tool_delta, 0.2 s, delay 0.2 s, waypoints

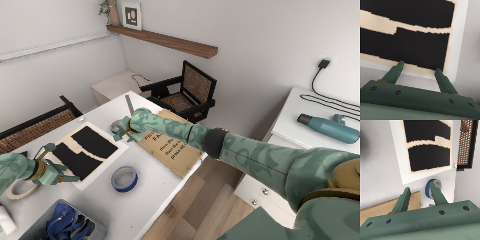R -265 535 449, -60 76 25, -70 -65 30, 50. L -473 598 293, 22 91 35, 85 0 -53, 80. Base. Head -29 44. Camera 1364, 0 69 72, 100 0 0

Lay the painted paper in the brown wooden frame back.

R500500501 L499505505500499500500 B500500500
